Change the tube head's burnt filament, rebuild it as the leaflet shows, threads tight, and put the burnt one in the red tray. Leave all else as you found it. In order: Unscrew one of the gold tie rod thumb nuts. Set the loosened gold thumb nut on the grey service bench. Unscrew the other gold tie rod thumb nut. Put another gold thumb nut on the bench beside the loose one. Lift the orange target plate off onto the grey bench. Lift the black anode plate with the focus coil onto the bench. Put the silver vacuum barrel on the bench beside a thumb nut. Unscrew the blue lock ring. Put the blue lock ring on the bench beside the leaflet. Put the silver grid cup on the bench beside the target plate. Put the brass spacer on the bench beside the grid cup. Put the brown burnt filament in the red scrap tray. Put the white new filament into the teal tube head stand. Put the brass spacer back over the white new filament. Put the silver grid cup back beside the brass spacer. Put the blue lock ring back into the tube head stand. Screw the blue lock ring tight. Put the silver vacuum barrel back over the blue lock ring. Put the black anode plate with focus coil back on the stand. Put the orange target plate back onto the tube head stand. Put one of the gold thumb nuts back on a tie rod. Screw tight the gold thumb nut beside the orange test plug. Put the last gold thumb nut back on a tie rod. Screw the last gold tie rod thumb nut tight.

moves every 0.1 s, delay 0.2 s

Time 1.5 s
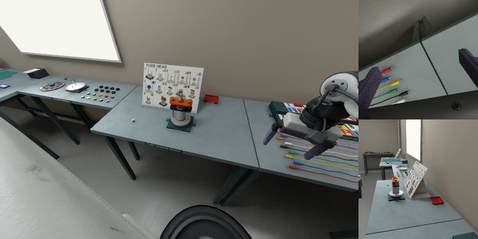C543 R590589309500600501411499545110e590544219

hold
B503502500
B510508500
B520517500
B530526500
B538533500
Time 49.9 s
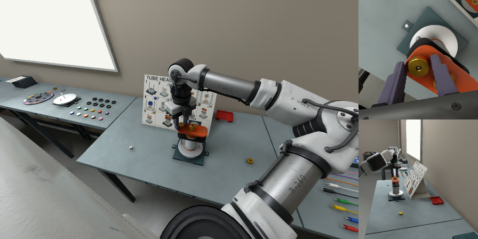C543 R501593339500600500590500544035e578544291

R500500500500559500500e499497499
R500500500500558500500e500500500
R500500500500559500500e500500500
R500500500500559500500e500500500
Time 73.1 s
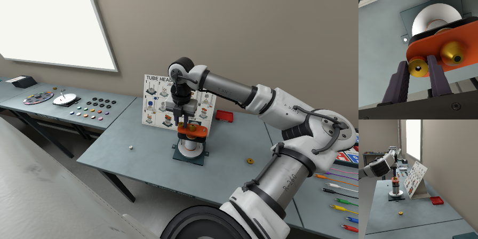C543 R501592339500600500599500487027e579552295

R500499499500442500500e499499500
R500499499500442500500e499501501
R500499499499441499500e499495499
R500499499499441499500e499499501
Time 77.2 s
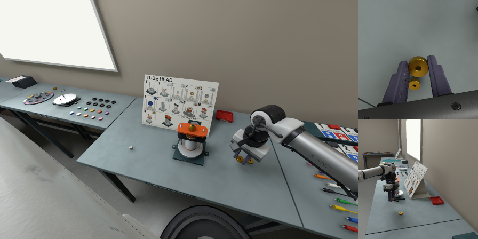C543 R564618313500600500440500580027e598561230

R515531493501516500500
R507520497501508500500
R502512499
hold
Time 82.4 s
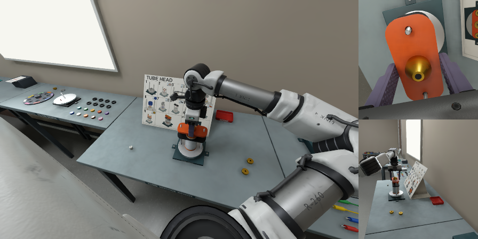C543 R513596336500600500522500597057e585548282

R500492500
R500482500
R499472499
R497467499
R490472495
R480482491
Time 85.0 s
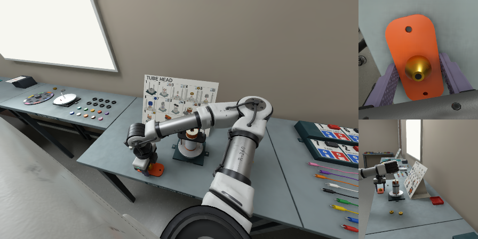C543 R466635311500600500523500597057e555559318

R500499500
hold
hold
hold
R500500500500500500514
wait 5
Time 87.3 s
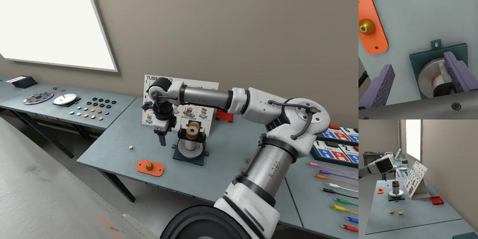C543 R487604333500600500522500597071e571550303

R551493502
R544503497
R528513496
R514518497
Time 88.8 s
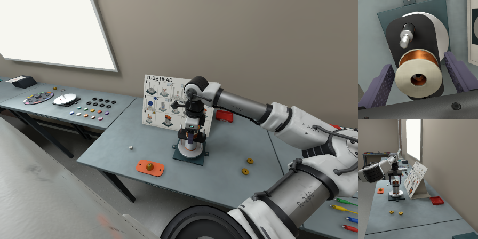C543 R513605336500600500522500597071e587558284

R500500500500500500460
R500500500500500500490
R500494500500500500490
R500484500500500500490
R500473500
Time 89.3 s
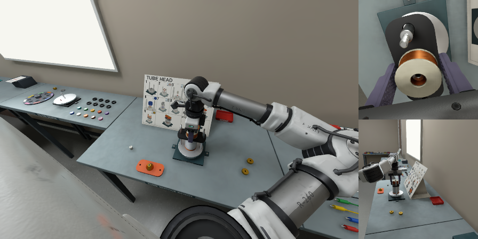C543 R513605336500600500522500597057e587557284

R500467500
R500464500
R500464500
R507468502
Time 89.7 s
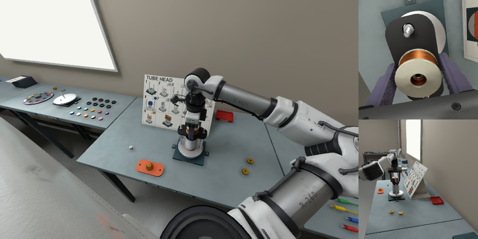C543 R513595336500600500522500597057e586552284

R516474506
R531486509
R543499510e511501477
R550513508e514503470
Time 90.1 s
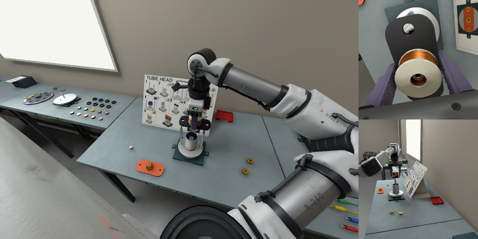C543 R516585337500600500522500598057e585549282

R551522505e515509470
R548529501
R545534499
R541538496
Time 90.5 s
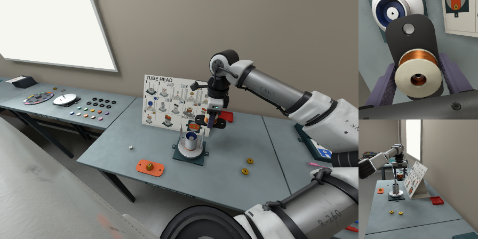C543 R536590341500600500522500597057e592554270

R538541494
R534544493
R531546492
R526547492
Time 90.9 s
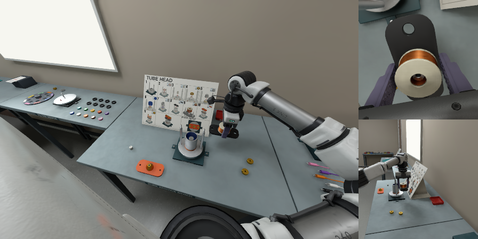C543 R553607340500600500522500597057e597565260

R522547492
R514542494
R508534497
R502522499
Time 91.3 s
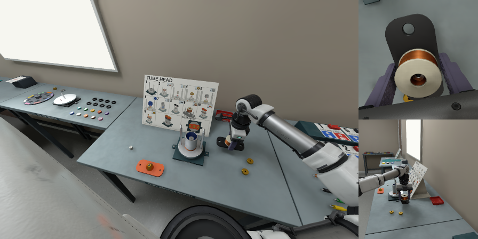C543 R563626337500600500522500597057e600575253

R500512499
R500504499
R500501500
R500500500
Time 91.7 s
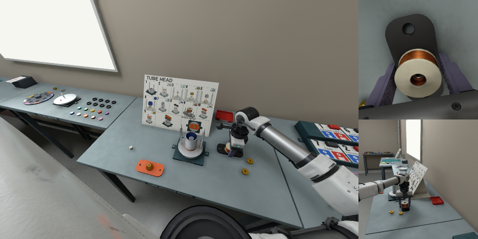C543 R564635337500600500522500597057e600578252

hold
hold
R500499500
hold
hold
hold
R500498500
hold
hold
hold
R500500500500500500514
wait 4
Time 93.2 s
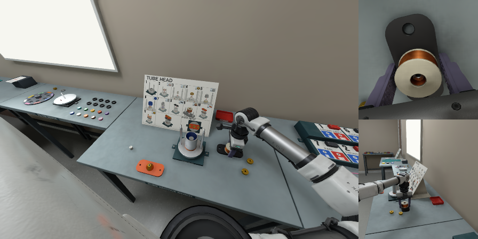C543 R564635337500600500522500597057e600578253

hold
hold
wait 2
R500493500
R499482500
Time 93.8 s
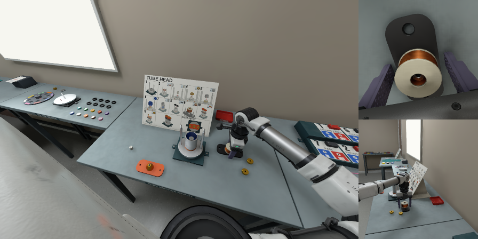C543 R564635337500600500522500597071e600578253

R491471500
R479464500
R467462501
R459463501
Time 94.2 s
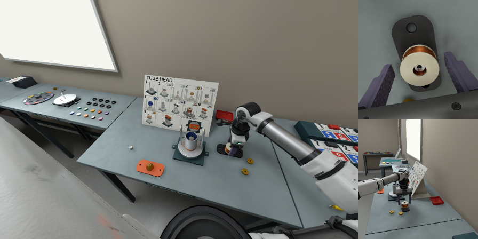C543 R561625337500600500522500597071e599573254

R453466501
R451469500
R449472500
R448474501
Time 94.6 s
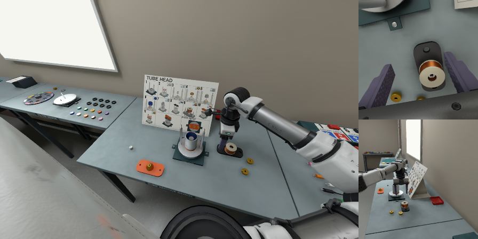C543 R546613336500600500522500597071e598566261

R447478501
R448482501
R457493501
R468504501
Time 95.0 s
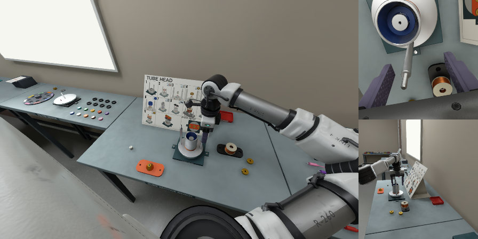C543 R525603336500600500522500597071e592557273

R482516500
R492521500
R499520500
R501514500
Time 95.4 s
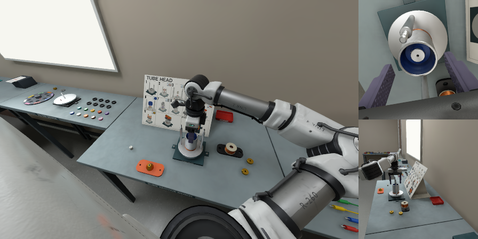C543 R513606336500600500522500597071e587555284

R501507500
hold
hold
R500500500500500500460
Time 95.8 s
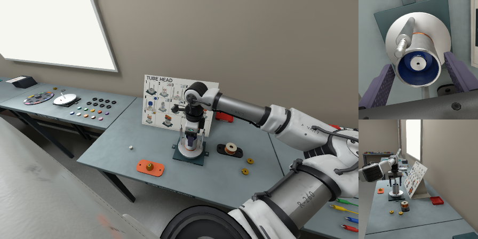C543 R513610336500600500522500597071e588557284

R500500500500500500460
R500500500500500500460
hold
R500500500500500500460
R500500500500500500490
R500500500500500500490
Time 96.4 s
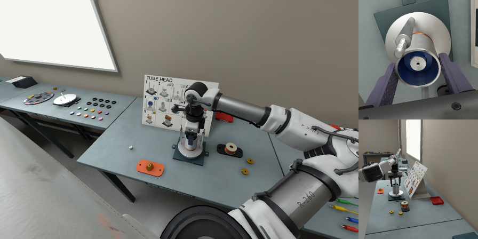C543 R513610336500600500522500597057e588557284

R500493500500500500490
R500483500
R500472500
R500466500
R500464500
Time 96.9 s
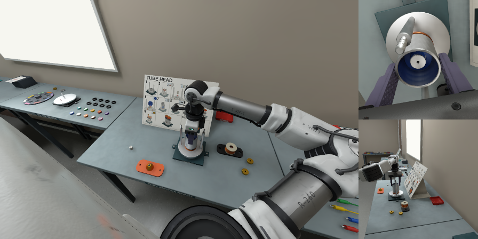C543 R513606336500600500522500597057e587555283

R500464500
R501459499
R504451498
R509448495
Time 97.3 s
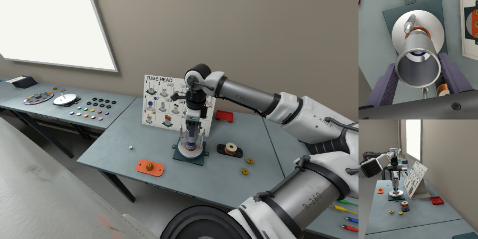C543 R513592336500600500522500597057e585548282

R515451492
R523467487
R531484483
R537506479
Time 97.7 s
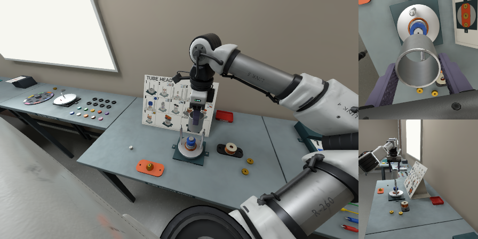C543 R518573334500600500522500598057e585542277

R540521477e520513453
R539533477e519517451
R537538478e513511449
R534542481e511515453
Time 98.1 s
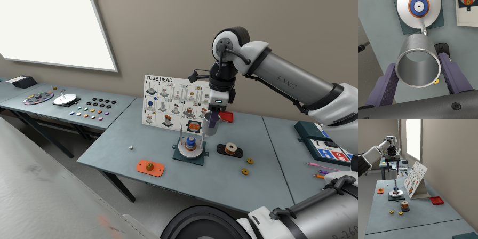C543 R530575327500600500522500598057e591546265

R532544482e509519458
R529546483e509529466
R527547484
R523548486
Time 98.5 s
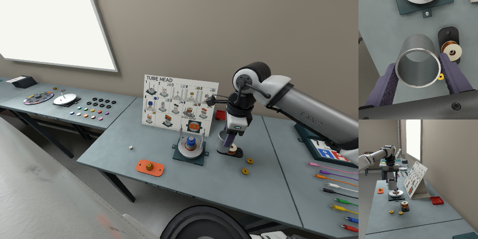C543 R546594318500600500522500597057e597556243

R519548489
R512542493
R506533496
R502521498
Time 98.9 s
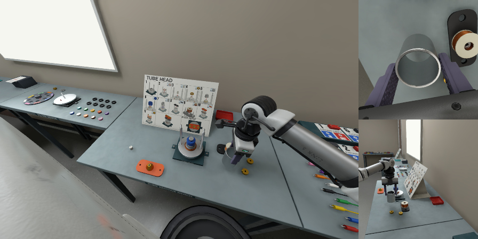C543 R555612314500600500522500597057e599566235

R500512499
R500505500
hold
hold
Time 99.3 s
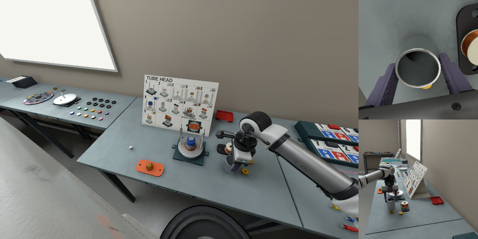C543 R556622313500600500522500597057e599571233

R500499500
hold
hold
hold
R500500500500500500515
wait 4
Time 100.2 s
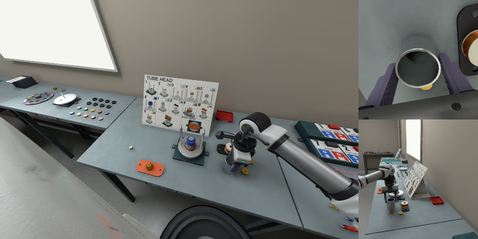C543 R556622313500600500522500597057e600571233

hold
R500498500
R500489500
R499479501500501500500
R494471504500506500500
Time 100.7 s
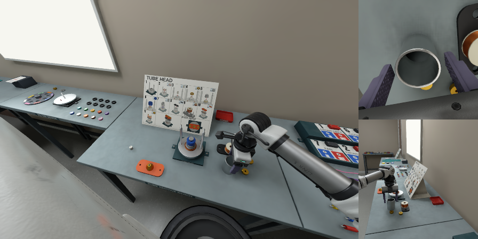C543 R556622313500600500522500597072e599571233

R485469509500512500500
R471472517500519500500
R458477524500523500500
R451484529500525500500
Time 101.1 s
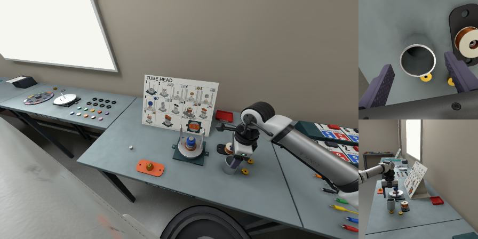C543 R554612314500600500530500595072e599565236

R448489531500525500500
R448495531501525500500
R448499530501525500500e481485559
R453507527501524501500e482500556
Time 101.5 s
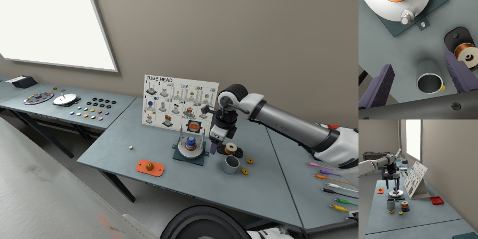C543 R533604326500600500563500578072e593549262

R460515523500521501500e484505548
R475522515500515500500
R488523507501508500500
R497519502
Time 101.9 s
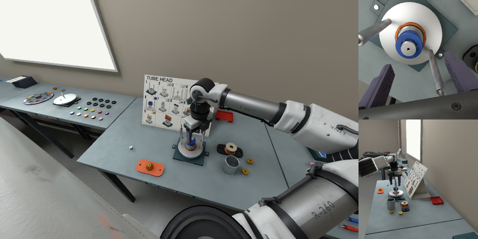C543 R516607335500600500582500558072e587549278

R500512500
R500506500
hold
hold
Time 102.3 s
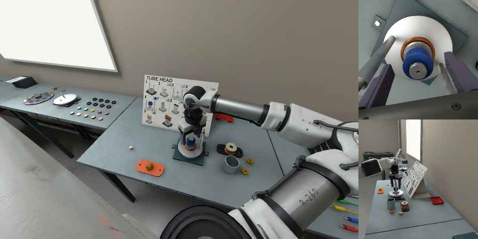C543 R513615337500600500586500552072e586551283

hold
R500500500500500500460
R500500500500499500460
R500500500500498500460
R499500500500496500500
R499500499500492500460
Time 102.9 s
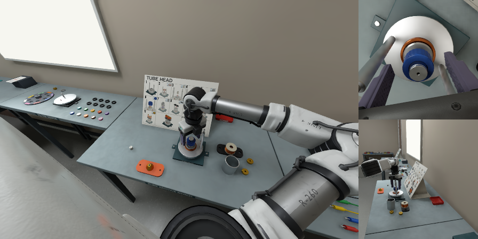C543 R513615337500600500585500553064e586551283

R499500499499485500460
R500500499499470500490
R499500499499455500490
R499500498500446500490
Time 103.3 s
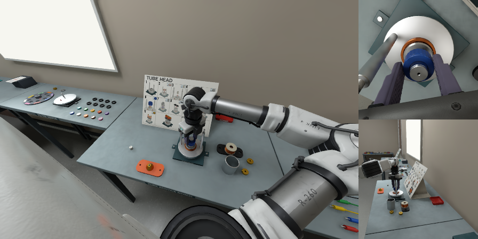C543 R513615336500600500572500570041e586553283

R499500498500444500500
R500500498499444500500
R500500498499444500500
R500500498499445500500
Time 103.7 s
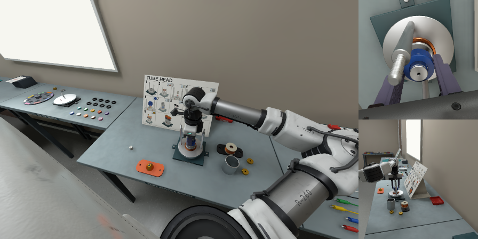C543 R512615336500600501514499599041e587558284

R500500498499448500500
R500500498499466500500e501514503
R500500499499485500500
hold
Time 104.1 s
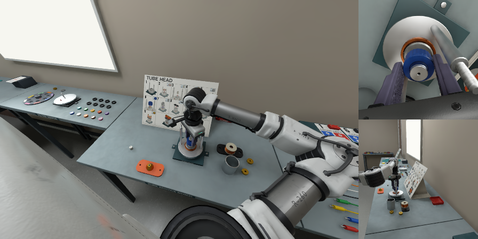C543 R512615336500600501445499583041e588564285

hold
R500500499499502500510
R500500499499508500509
R500500500499527500500
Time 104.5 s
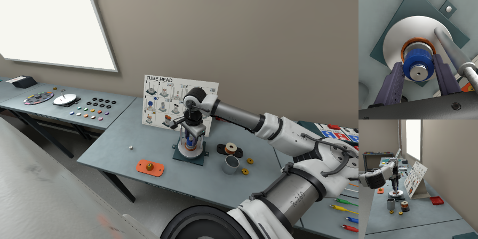C543 R512615336500600501440499580041e588567286

R500500500499547500500
R500499501500560500500
R500499502500562500500
R500500502500562500500
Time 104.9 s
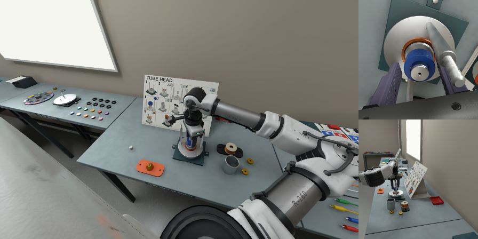C543 R512615336500600500490500600050e588562285

R501500502500562500500
R501500501500562500500
R501500501500558500500
R501500501501538500500
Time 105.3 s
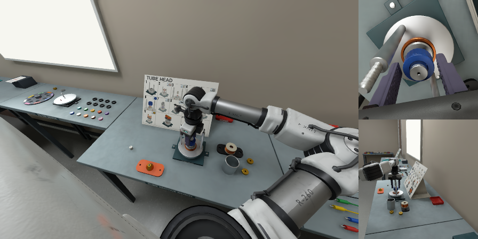C543 R513615336500600500569500573050e587554284

R501500500501516500500
R500500499500503500500
R500500500
hold
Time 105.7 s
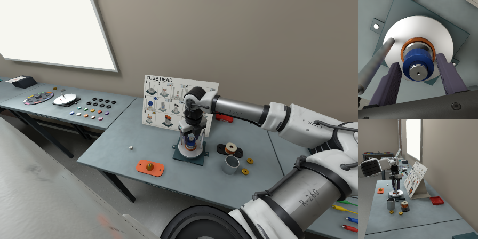C543 R513615336500600500589500546050e586551282

R500500500500499500460
R500500500500498500460
R499500500500497500460
R499500501500495500460
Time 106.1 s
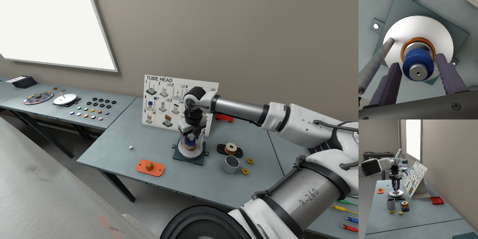C543 R513615337500600500589500546049e586551283

R499500501500482500490
R499500500500462500490
R499500500500446500490
R499500499500440500500
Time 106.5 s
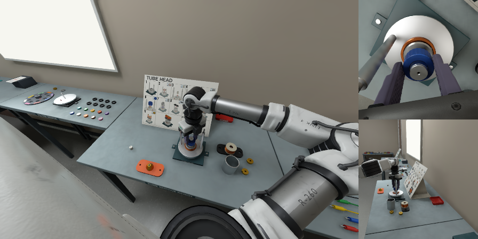C543 R513615336500600500574500567041e586553283

R499500499500439500500
R499500499499439500500
R499500499499439500500
R499500499499439500500
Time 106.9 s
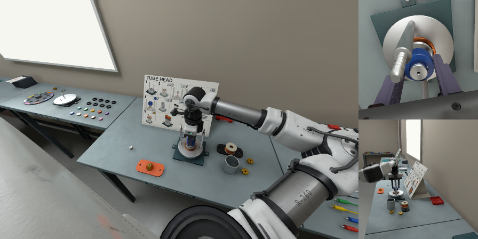C543 R512615336500600500501500600041e588560285

R500500499499452500500
R500500499499474500500
hold
R499500499499499500500
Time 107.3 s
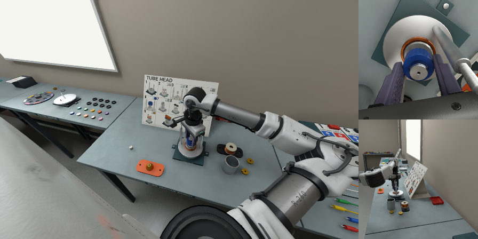C543 R513615336500600501441499581041e588565286

hold
R499500499499500500510
R499500499499502500508
R499500500499507500500
R499500500499527500500
R500500501500547500500e498489499
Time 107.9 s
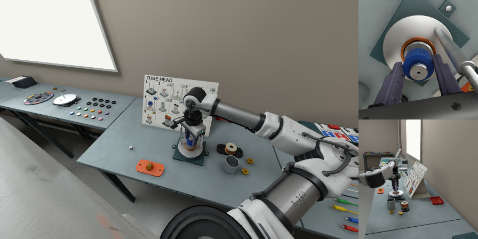C543 R513615336500600501441499581042e588565286

R501500502500559500500
R501500502500561500500
R500500501500562500500
R500500501501562500500
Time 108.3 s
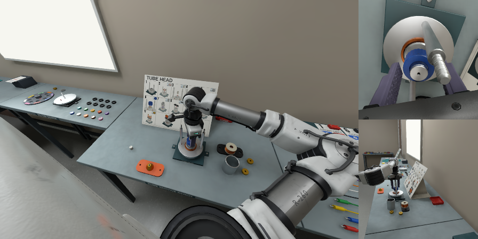C543 R512615336500600500501500600049e587560285

R501500501501562500500
R501500501500558500500
R501500501500539500500
hold
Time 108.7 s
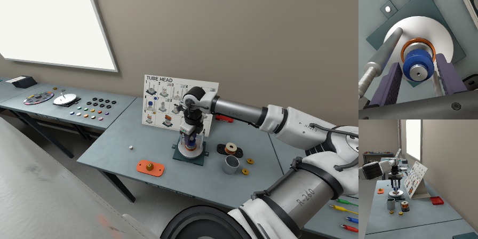C543 R513615337500600500568500573049e586554284

hold
hold
R500499500500499500460
R500499500500498500460
R500500499500495500460
